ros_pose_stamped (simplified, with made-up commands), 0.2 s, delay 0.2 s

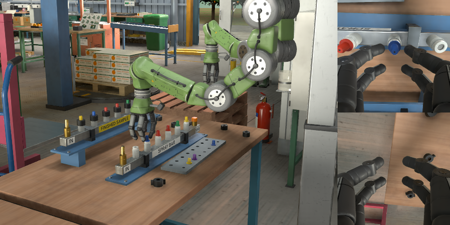R 433 -496 204, 0 0 -100, 0 100 0, 28, tips 18 -22 147, 18 21 147, -18 21 147, -18 -21 147. L 511 169 112, 0 0 -100, 17 99 0, 29, tips 18 23 146, 18 -22 146, -18 -21 146, -18 21 146. Base. Camera -148 1669 633, 34 -91 -26, -94 -35 0
right_pose: {position: {x: 0.4327, y: -0.4956, z: 0.2043}, orientation: {x: 0.000, y: 1.000, z: -0.001, w: 0.000}}
right_gripper: {position: 0.0275}
right_thumb: {thumb_x: 0.0184, thumb_y: -0.0220, thumb_z: 0.1468}
right_index: {index_x: 0.0184, index_y: 0.0215, index_z: 0.1466}
right_middle: {middle_x: -0.0184, middle_y: 0.0215, middle_z: 0.1466}
right_ring: {ring_x: -0.0184, ring_y: -0.0215, ring_z: 0.1466}
left_pose: {position: {x: 0.5112, y: 0.1690, z: 0.1116}, orientation: {x: 0.083, y: 0.997, z: -0.001, w: 0.000}}
left_gripper: {position: 0.0286}
left_thumb: {thumb_x: 0.0181, thumb_y: 0.0230, thumb_z: 0.1461}
left_index: {index_x: 0.0184, index_y: -0.0215, index_z: 0.1463}
left_middle: {middle_x: -0.0184, middle_y: -0.0207, middle_z: 0.1462}
left_ring: {ring_x: -0.0184, ring_y: 0.0210, ring_z: 0.1460}
base: {forward: 0.0000, left: 0.0000, turn_left: 0.000}

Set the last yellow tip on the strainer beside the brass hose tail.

right_pose: {position: {x: 0.4327, y: -0.4956, z: 0.2042}, orientation: {x: 0.000, y: 1.000, z: 0.000, w: 0.000}}
right_gripper: {position: 0.0279}
right_thumb: {thumb_x: 0.0184, thumb_y: -0.0220, thumb_z: 0.1472}
right_index: {index_x: 0.0184, index_y: 0.0215, index_z: 0.1467}
right_middle: {middle_x: -0.0184, middle_y: 0.0215, middle_z: 0.1467}
right_ring: {ring_x: -0.0184, ring_y: -0.0215, ring_z: 0.1467}
left_pose: {position: {x: 0.5071, y: 0.1673, z: 0.1303}, orientation: {x: 0.083, y: 0.997, z: -0.001, w: 0.000}}
left_gripper: {position: 0.0291}
left_thumb: {thumb_x: 0.0181, thumb_y: 0.0228, thumb_z: 0.1462}
left_index: {index_x: 0.0184, index_y: -0.0223, index_z: 0.1462}
left_middle: {middle_x: -0.0184, middle_y: -0.0217, middle_z: 0.1460}
left_ring: {ring_x: -0.0184, ring_y: 0.0221, ring_z: 0.1459}
base: {forward: 0.0001, left: 0.0000, turn_left: 0.000}
